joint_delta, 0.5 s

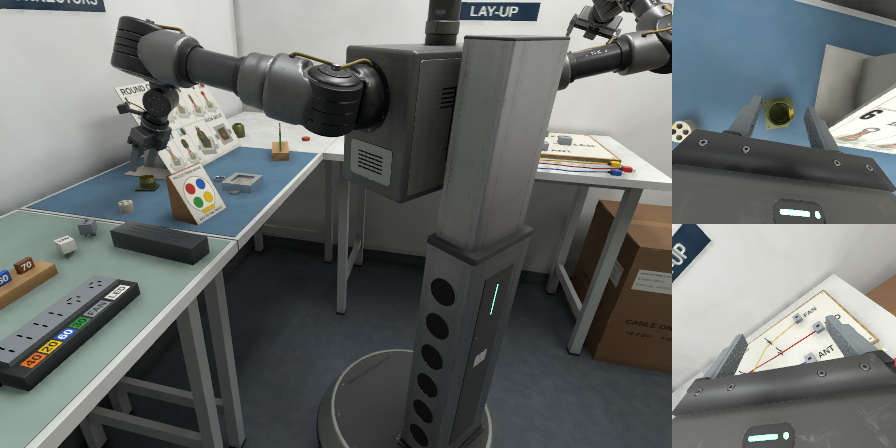R joints 76 141 -41 108 -71 -9 -40, 106 -813 1259, 45 -76 -47, -89 -35 -29, 110. L joints 106 39 -121 76 -63 -11 -19, 690 457 927, 40 29 -87, 57 -82 0, 60. Torso joints 683. Base. Camera -505 700 1292, 70 -56 -45, -62 -79 1

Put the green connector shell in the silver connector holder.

L469498499492526485499500 B500500500
